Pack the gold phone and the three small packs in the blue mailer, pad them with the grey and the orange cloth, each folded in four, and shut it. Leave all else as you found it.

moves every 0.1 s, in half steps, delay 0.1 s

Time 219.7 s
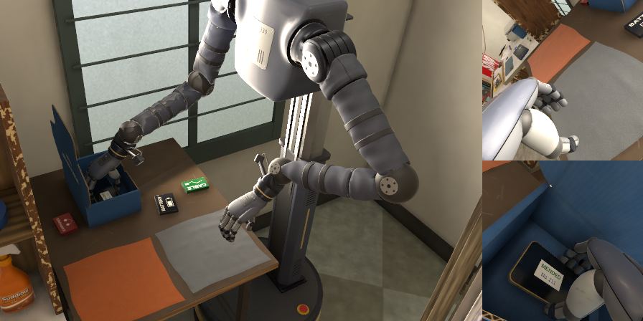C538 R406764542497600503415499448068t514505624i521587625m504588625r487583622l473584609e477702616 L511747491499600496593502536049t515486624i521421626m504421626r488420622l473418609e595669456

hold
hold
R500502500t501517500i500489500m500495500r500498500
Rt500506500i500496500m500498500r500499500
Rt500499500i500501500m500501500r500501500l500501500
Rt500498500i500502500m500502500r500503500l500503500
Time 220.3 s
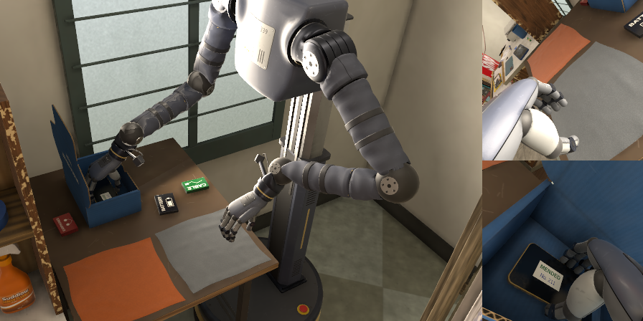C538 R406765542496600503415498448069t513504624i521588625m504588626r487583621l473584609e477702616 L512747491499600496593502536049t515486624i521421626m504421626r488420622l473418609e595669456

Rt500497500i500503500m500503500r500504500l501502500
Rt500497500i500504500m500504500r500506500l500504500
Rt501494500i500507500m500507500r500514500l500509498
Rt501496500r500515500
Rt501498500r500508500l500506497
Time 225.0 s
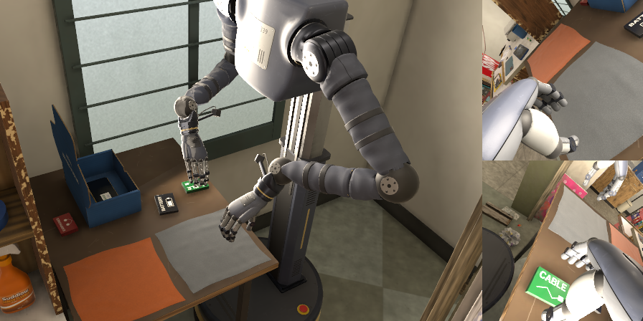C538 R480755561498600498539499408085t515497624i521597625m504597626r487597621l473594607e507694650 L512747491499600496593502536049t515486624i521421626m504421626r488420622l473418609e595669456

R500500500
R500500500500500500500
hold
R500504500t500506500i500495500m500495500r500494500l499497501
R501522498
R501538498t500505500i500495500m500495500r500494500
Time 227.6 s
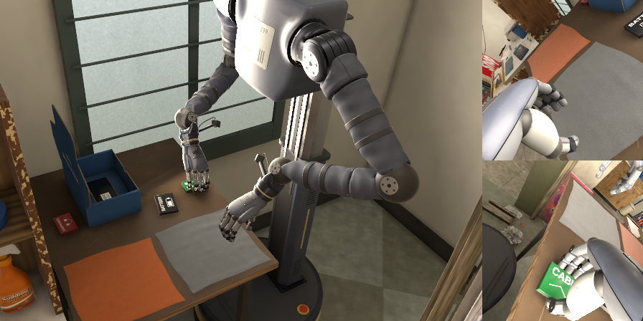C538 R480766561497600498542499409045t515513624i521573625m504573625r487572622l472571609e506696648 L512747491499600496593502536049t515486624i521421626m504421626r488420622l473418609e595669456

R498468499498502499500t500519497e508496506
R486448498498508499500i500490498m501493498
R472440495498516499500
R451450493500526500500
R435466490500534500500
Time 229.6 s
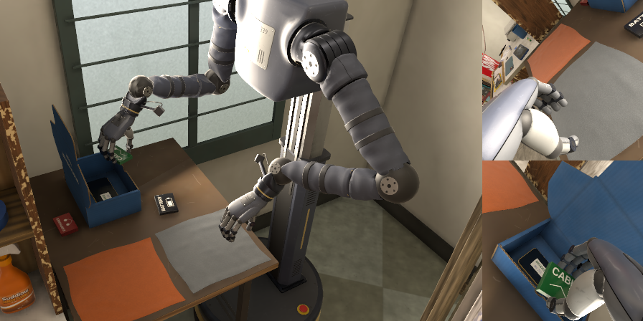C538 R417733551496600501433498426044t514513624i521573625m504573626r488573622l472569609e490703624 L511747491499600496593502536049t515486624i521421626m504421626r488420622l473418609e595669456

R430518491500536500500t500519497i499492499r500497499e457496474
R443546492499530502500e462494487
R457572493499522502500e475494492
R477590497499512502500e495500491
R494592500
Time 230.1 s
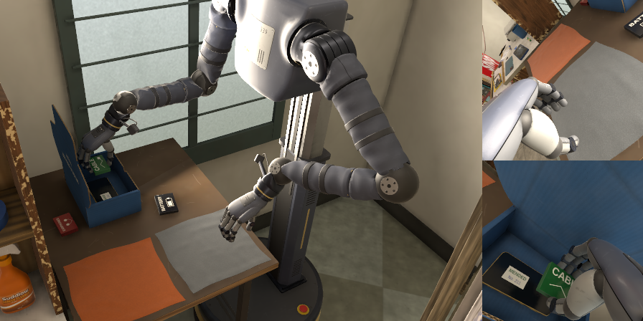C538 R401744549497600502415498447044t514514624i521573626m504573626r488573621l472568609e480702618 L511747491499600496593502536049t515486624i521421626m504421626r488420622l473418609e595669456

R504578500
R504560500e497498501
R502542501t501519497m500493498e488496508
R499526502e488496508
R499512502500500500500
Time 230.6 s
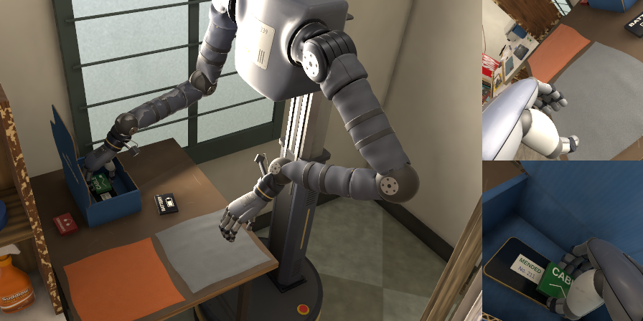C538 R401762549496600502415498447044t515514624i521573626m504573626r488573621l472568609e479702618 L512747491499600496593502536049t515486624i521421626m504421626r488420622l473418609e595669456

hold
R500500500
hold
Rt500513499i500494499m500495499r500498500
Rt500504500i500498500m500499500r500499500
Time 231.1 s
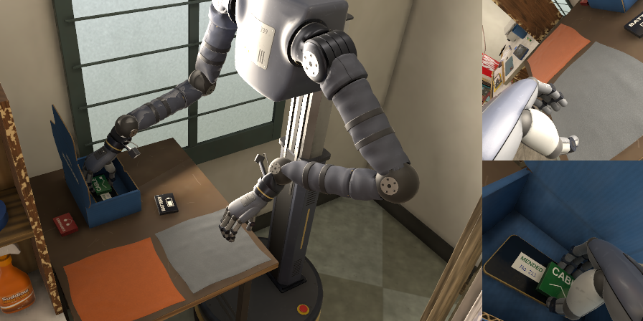C538 R401763549496600502415498447044t515514624i521573626m504573626r488572621l472568609e478702618 L512747491499600496593502536049t515486624i521421626m504421626r488420622l473418609e595669456

R500498500t500499500i500501500m500501500r500501500l500501500
Rt500498500i500502500m500502500r500503500l500503500
Rt500497500i500504500m500503500r500504500l500504500
Rt500497500i500505500m500505500r500505500l500506500
Rt500490500i500513500m500514500r500514500l500519500
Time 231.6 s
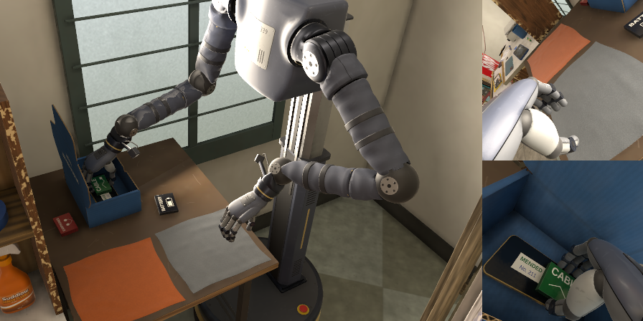C538 R401763549496600502415498447052t515510625i521577626m504576626r488576622l472572609e478702618 L511747491499600496593502536049t515486624i521421626m504421626r488420622l473418609e595669456

Rt500487500i500517500m500518500r500518500l500520498
Rt500492499m500514499r500514500l501513497
Rl501507497
hold
hold
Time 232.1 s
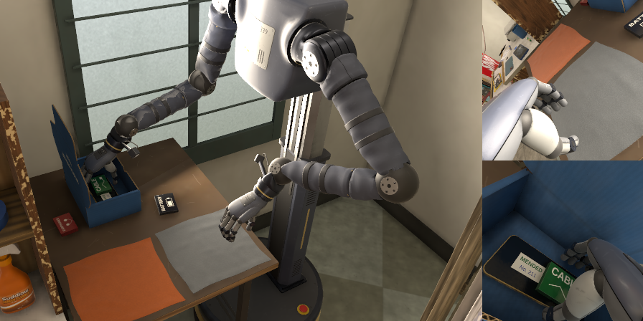C538 R401763549496600502415498447081t515499624i521594626m504595625r488595622l473592608e478702618 L511747491499600496593502536049t515486624i521421626m504421626r488420622l473418609e595669456

R500494500
R500474500t500500501
R500448500
R500424500
R504408500
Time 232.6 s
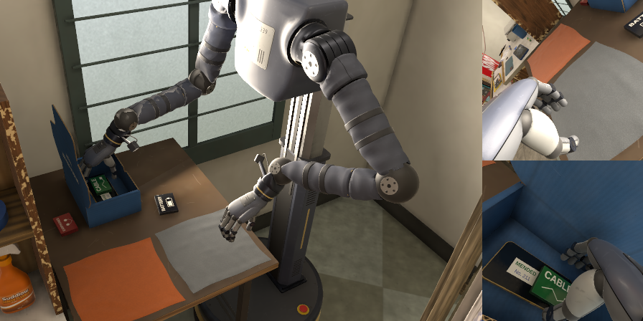C538 R401755549496600502415498448081t515499625i521594626m504595625r488595622l473594607e478702619 L511747491499600496593502536049t515486624i521421626m504421626r488420622l473418609e595669456

R512404496501502498500
R528412490501504498500
R557444478500506500500
R583476467500508500500e542512487
R596492462501508498500e536508496
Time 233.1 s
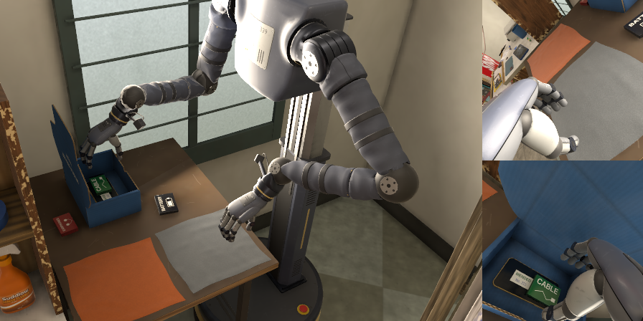C538 R410734545497600502413498451081t515499625i521594626m504595625r488595622l473594607e480702619 L511747491500600496593502536049t515486624i521421626m504421626r488420622l473418609e595669456

R598498462500508500500e522504505
R595502463500510500500e519504501
R594502465501510498500e509502499
R597504464501508498500e502500494
R594516467500508500500e500500494
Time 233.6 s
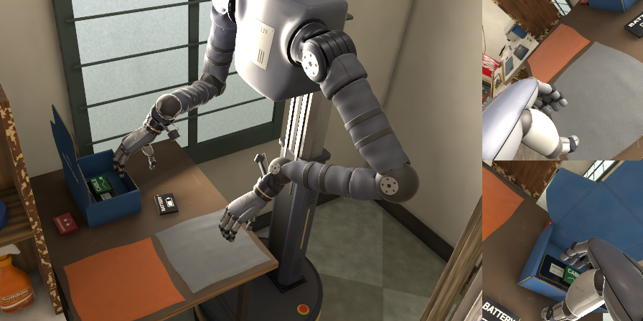C538 R434734536497600502409498458081t515499625i521594626m504595625r488595622l473594607e487704619 L511747491499600496593502536049t515486624i521421626m504421626r488420622l473418609e595669456

R583540478500510500500e514502497
R568562491501508498500e532504502
R550578505501506498500e537504511
R533582514500506500500e529502514
R521566513498506499500
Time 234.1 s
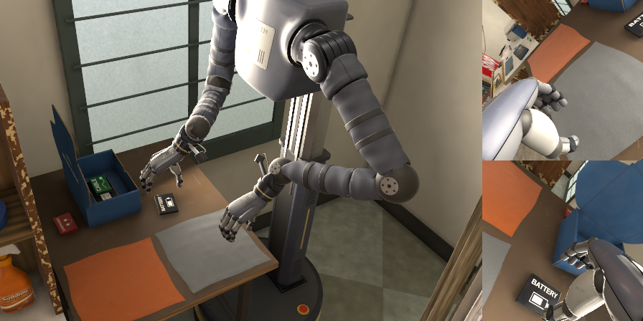C538 R456748532497600503406498465081t515499625i521594626m504595625r488595622l473594607e492704619 L512747491499600496593502536049t515486624i521421626m504421626r488420622l473418609e595669456

R514546508
R506522502
R502506501
hold
hold
R499518502t500499500i500501500m500499500r500499500l499502499
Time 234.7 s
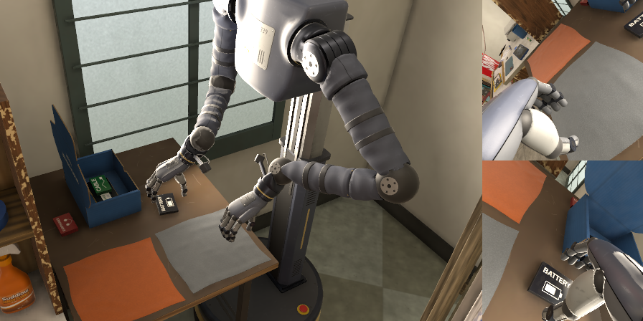C538 R458757534497600503405498467081t515499625i521594626m504595625r488595622l473594607e495704621 L511747491499600496593502536049t515486624i521421626m504421626r488420622l473418609e595669456

R499534502t500504500i500498500m500498500
R499536502t500501500i500499500
R499528502t500504500i500498500m500498500l499503499
R500522500t500499499i500500499m500500501
R500518500m500501500
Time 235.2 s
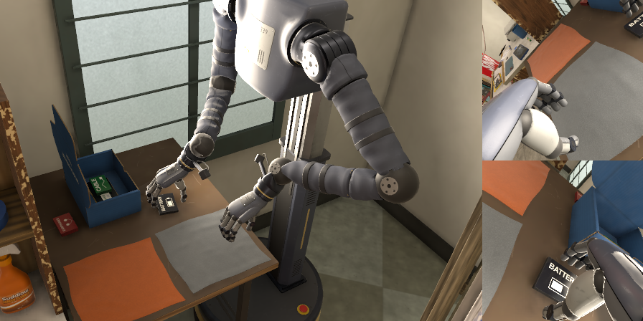C538 R458763534498600503405499467078t515501625i521593626m504593625r488594622l473592608e496704621 L511747491499600496593502536049t515486624i521421626m504421626r488420622l473418609e595669456

R500510500t500498500i500501500
hold
hold
hold
R500504500
R500506500
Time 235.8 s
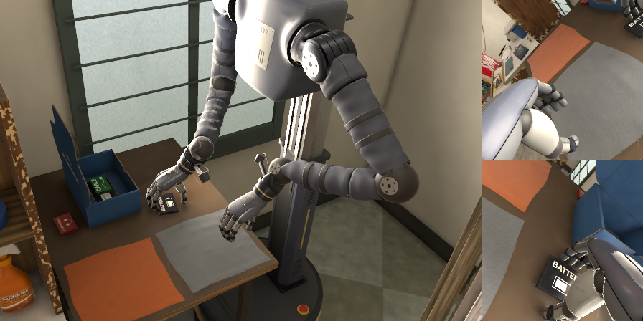C538 R458766534498600503405499467079t515500625i521594625m504594625r488594622l472595607e496704620 L511747491499600496593502536049t515486624i521421626m504421626r488420622l473418609e595669456

hold
hold
Rt501508500i500492500m500491500r500492500l500493502
Rt501511500i500488500m500488500r500488500l500489502
Rt501512500i500489500m500488500r500488500l500489501
Rt501512500i500488500m500489500r500490500
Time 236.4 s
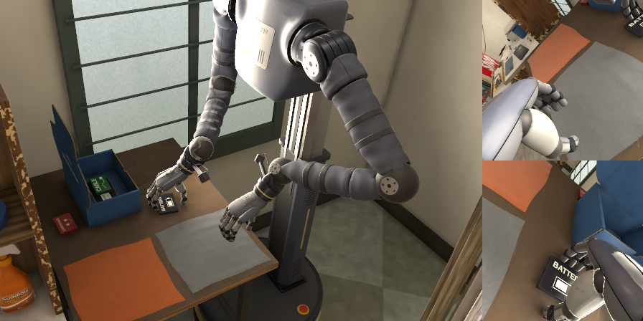C538 R458766534498600502405499467070t514502624i521587625m504587625r488587622l472588609e496704620 L512747491499600496593502536049t515486624i521421626m504421626r488420622l473418609e595669456

Rt501512500i500495500m500495500r500495500l500494500
Rt501506500i500495500m500499500r500496500
Rt501505500i500498500m500499500r500499500l500495500
Rt501511500i500495499m500496499
Rt501518499i500492499m500495499r500498499
Rt501520499i500492499
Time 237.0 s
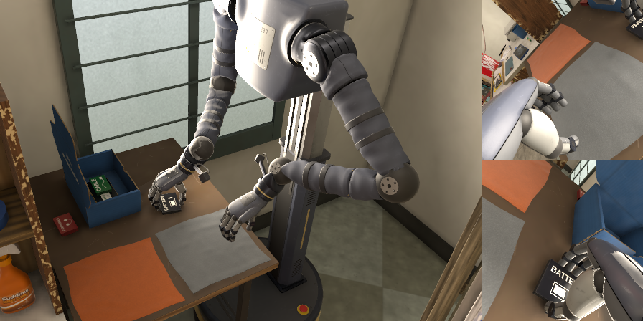C538 R458766534498600502405499467058t515507624i521579626m504579625r488578622l472577609e496704620 L512747491499600496593502536049t515486624i521421626m504421626r488420622l473418609e595669456

R499498502t501520498i500491499m500494499l500498500
R499486502t501520498r500498500
R497462501m500493499e496498505
R500438500i500490499e493498506
R500418500e495498502
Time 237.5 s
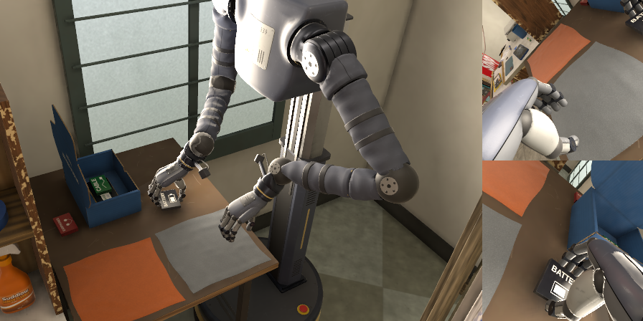C538 R458760534498600503405499467055t515509624i521579625m504579626r487578621l472575609e496704621 L511747491499600496593502536049t515486624i521421626m504421626r488420622l473418609e595669456

R500404500e496500498
R484404498502498501500e484500491
R458416496502494501500e466498488
R431442495500492500500e448496489
R407472494500488500500
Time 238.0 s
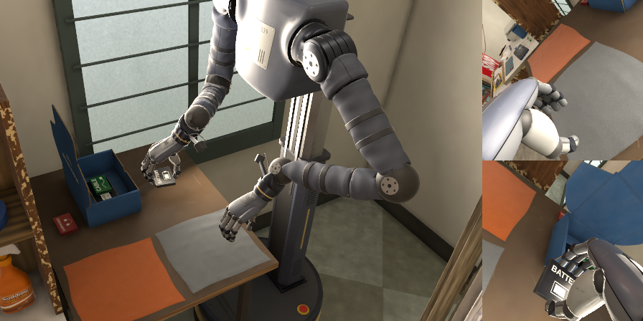C538 R452737533497600503406498465055t515509624i521579625m504579626r487578621l472575609e492704620 L512747491499600496593502536049t515486624i521421626m504421626r488420622l473418609e595669456

R397492492500486500500
R395498493500484500500
R395500493500486500500
R397504492500486500500
R414524493498488499500
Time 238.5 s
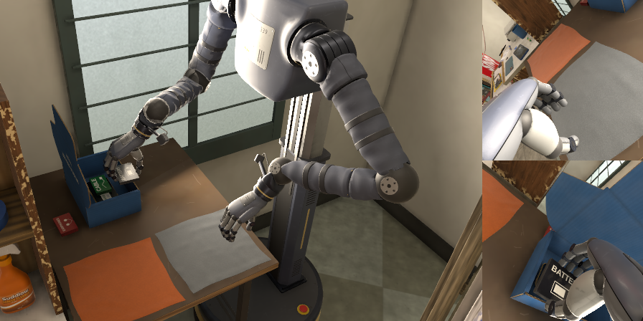C538 R424735532497600503412499453055t515509624i521579625m504579626r487578621l472575609e474700618 L511747491499600496593502536049t515486624i521421626m504421626r488420622l473418609e595669456

R439554496497492501500t499519498m501492498e470488499
R468578500499496502500e490496498
R489590500
R500582500
R504564500
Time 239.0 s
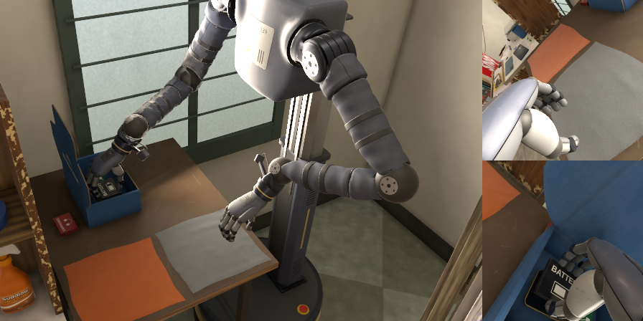C538 R412753531497600503415499448055t514509624i521579625m504579626r487578621l472575609e467698616 L511747491499600496593502536049t515486624i521421626m504421626r488420622l473418609e595669456

R504546500
R504534502
R502520501
hold
hold
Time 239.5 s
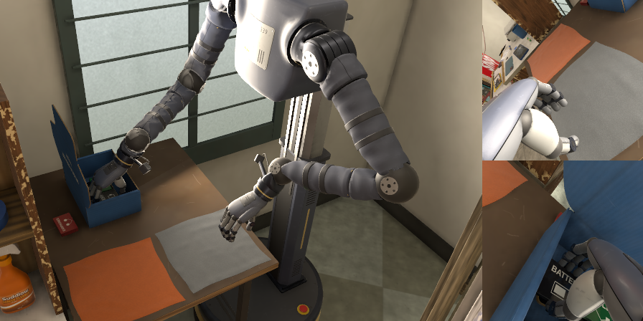C538 R413763531497600502415498448055t514509624i521579625m504579626r487578621l472575609e470699614 L511747491499600496593502536049t515486624i521421626m504421626r488420622l473418609e595669456

R500500500
hold
Rt500509499i500495499m500496499r500499500 L492498499500492500500t500494500i500509500m500509500r500508500l500509500
Rt500501500i500500501m500500501r500499500 L476492496500480500500i500511500m500511500r500511500l500511500
Rt500499500i500502500m500502500r500502500l500502500 L464488494502472501500t500494500i500506500m500506500r500505500l500505500
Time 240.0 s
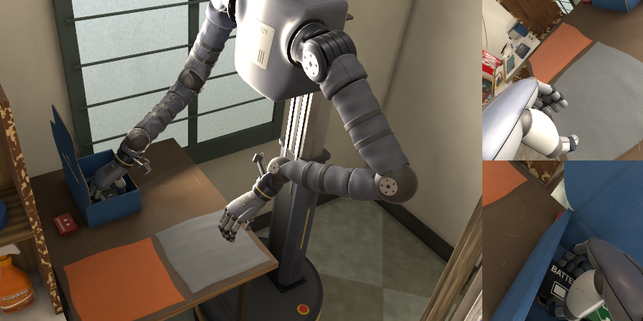C538 R413763531496600502415498448056t514508624i521579625m504579626r487577621l472575609e470699614 L510746490500600496591502540041t515483624i521426626m504426626r488425622l472424609e595670457

Rt500498500i500503500m500503500r500503500l500503500 L457488493502468501500t500496500i500503500m500503500r500504500l500503500
R500484500t500497500i500504499m500504499r500505500l500505500 L457490493500466500500t500496500
R500460500t500493500i500509500m500509500r500511500l500511500 L457488493500466500500t500496500
R499434502t501496500m500508500r500510500l500514499 L457488493502466501500t500494499i500504499m500503499
R500412500t501499500l501510499 L458488491502466501500t500498500i500500499m500501500
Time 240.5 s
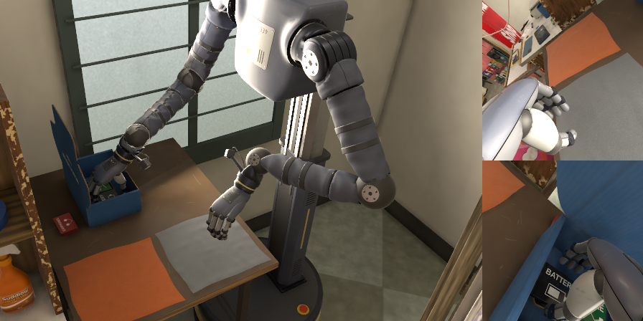C538 R413757531497600502415498448070t514502624i521587626m504587626r487587622l472585609e469699615 L499743489500600498575501566029t515476624i521432626m504431626r488431622l472429609e588682465

R508404506 L460488492500466500500i500499500e454540533
R523410518t500501500e490492530 L459488494500468500500m500499500e450538531
R526436521l500501500 L467490495500476500500
R514472512l500500501 L486496498500488500500
R503494503l500501500
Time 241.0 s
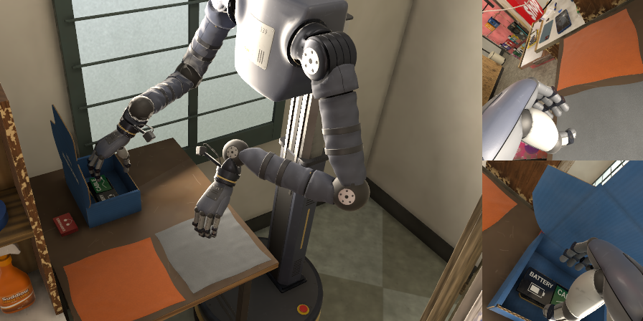C538 R416735534496600502415498448072t515503624i521590626m504590626r487590621l472593608e467697621 L489740487500600499554501584028t515475624i521431625m504432625r488431622l472429609e577692473

R501500498
L500500500
Rl500499500
hold
L499498502
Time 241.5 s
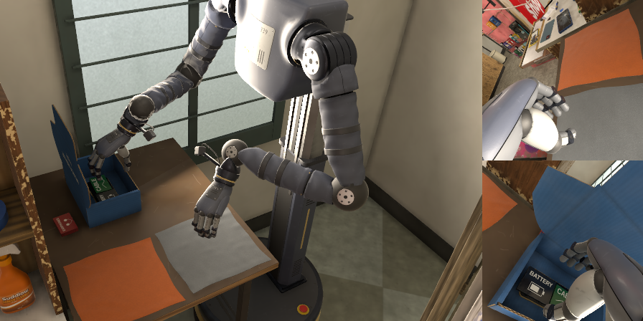C538 R417735534497600502415498448072t515503624i521590626m504590626r487590621l473592608e467697621 L489741487500600499554501584028t515475624i521431625m504432625r488431622l472429609e576693474

Rl500499501
hold
Rl500500501
Rl500501500
hold
R501498498500498500500e509504495
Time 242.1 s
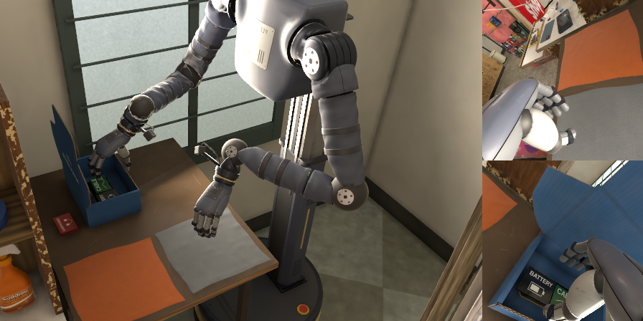C538 R417735534497600502415498448072t515503624i521590626m504590626r487590621l472591608e467697621 L489740487500600499554501584028t515475624i521431625m504432625r488431622l472429609e576693474

R499494491497498501500e527514481
R500492489e550524467
Re568526456
R500504504502502501500e572522456
R500508511503502499500e558516465
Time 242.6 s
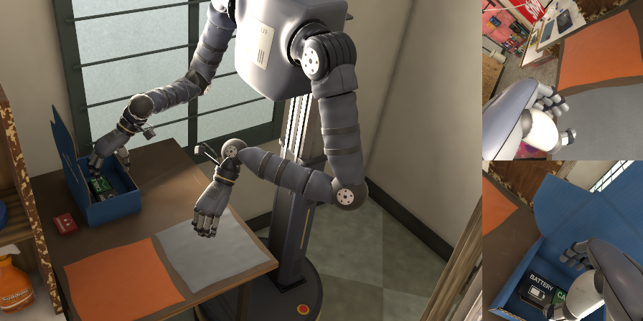C538 R416734532496600501415497447072t515503624i521590626m504590626r487590621l472592608e476702615 L489740487500600499554501584028t515475624i521431625m504432625r488431622l472429609e576693474

R501506509e532508481
R500502504 L499500502
hold
hold
hold
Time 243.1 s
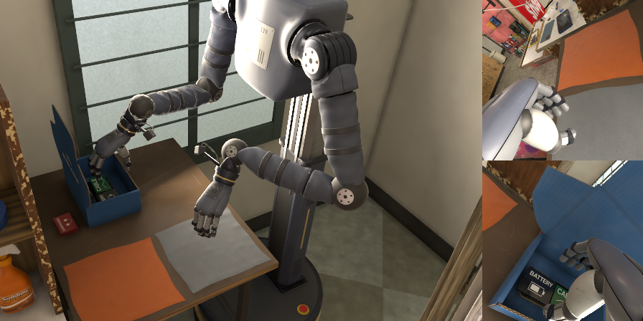C538 R416735534497600502415498448072t515503624i521590626m504590626r487590621l472592608e484704610 L489740487500600499554501584028t515475624i521431625m504432625r488431622l472429609e576693474

R534506527e503498551 L484496496502484501500
R570514555e521496591 L466492493502470501500
R584520569e548496593 L461488495500470500500
R584522569500502500500e564492580 L467488497500474500500
R584522565 L482494497500484500500
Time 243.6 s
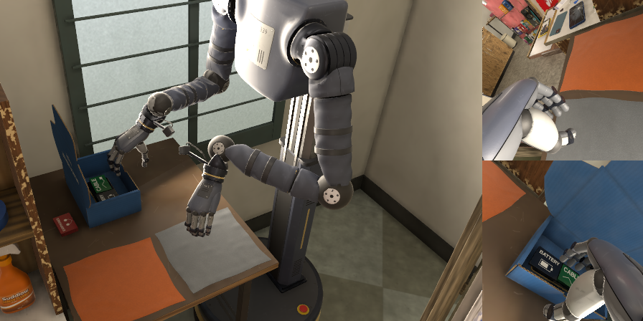C538 R431739545497600502415498448072t515503624i521590626m504590626r487590621l472592608e490703625 L482739486500600500538500593028t515475624i521431625m504432625r488431622l472429609e569697479

R584522563 L495498496
R584522563
R581522566
R580524568
R581524566
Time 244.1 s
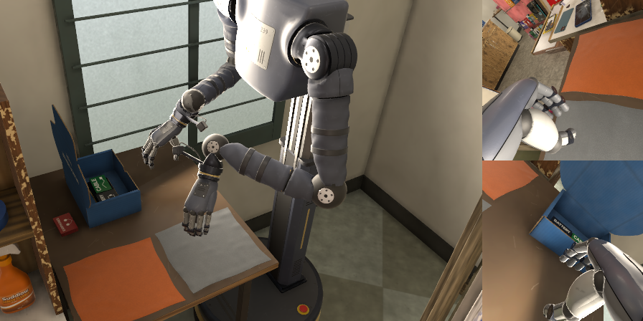C538 R453744563496600502414498449072t515503624i521590626m504590626r487590621l472592608e510696645 L481738485500600500533500594028t515475624i521431625m504432625r488431622l472429609e565698481

R582522564e566442562
R582522564e550438562
R580522563e546436556
R573520558e550438542
R558516548e544450525
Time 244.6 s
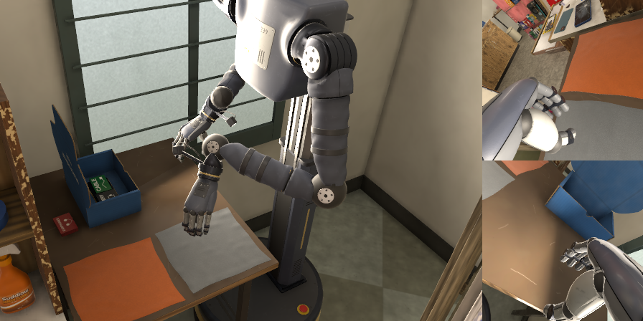C538 R475750581496600502414498449072t515503624i521590626m504590626r487590621l472592608e526680663 L481738486500600500533500594028t515475624i521431625m504432625r488431622l472429609e565698481

R541512532e533464514
R521506517e517482507
R507502505e504496502
Re498502499
hold
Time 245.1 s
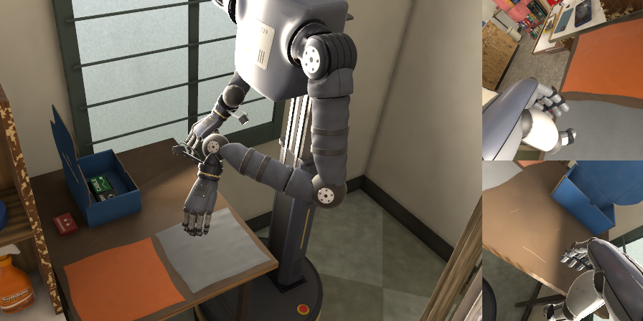C538 R483752587497600502414498449072t515503624i521590626m504590626r487590621l472592608e534672667 L481738486500600500533500594028t515475624i521431625m504432625r488431622l472429609e565698481

hold
hold
L501500498
R500500500500502500500
L501500498
hold
